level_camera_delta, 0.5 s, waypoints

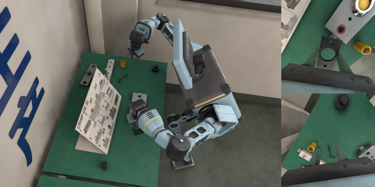R 39 1280 1212, 0 100 0, 70 0 -72, 43. L 59 1340 729, 1 100 0, 95 -1 31, 58. Base. Camera 2260, 5 81 58, 100 -6 0

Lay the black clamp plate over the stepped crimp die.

R500500500500500500500 L505484625500538500490 B500500500
